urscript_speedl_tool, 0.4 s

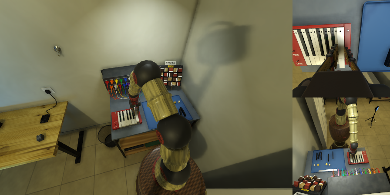R -96 886 560, 0 100 0, 97 0 26, 22. Base. Camera 963, 0 76 64, 100 0 0

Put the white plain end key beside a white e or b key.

speedl(in_tool([0.004, 0.001, 0.002, 0.00, 0.00, 0.00]), a=5)
rq_move(224)
set_base([0.000, 0.000, 0.000])
